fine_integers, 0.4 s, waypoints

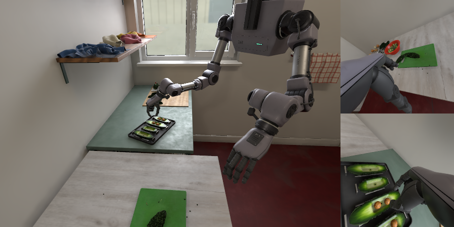R 571 -295 98, 0 -1 -100, 93 -37 0, 15, tips 15 26 125, 22 67 126, 5 44 74, -11 40 66, -27 38 59. L 592 425 239, 0 0 -100, -100 0 0, 96, tips 15 12 123, 26 -105 124, 5 -106 125, -16 -106 122, -40 -102 103. Base. Camera 1002 683 674, -44 -76 -47, -86 51 -3
57148,-29547,9801,26005,17561,-113,1474,1504,2573,12464,2227,6732,12573,500,4362,7387,-1133,4031,6568,-2703,3750,5905,59221,42460,23910,22206,-22216,5,9600,1503,1198,12309,2592,-10544,12443,500,-10620,12530,-1612,-10634,12168,-3973,-10203,10318,0,0,0

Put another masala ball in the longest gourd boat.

57300,-29918,9319,20814,23573,-26,1426,1513,2567,12462,2201,6656,12573,500,4363,7398,-1136,4035,6542,-2707,3755,5862,59217,42463,23907,22213,-22218,-6,9600,1501,1198,12309,2592,-10543,12443,500,-10620,12530,-1612,-10634,12168,-3973,-10203,10318,1,4,1
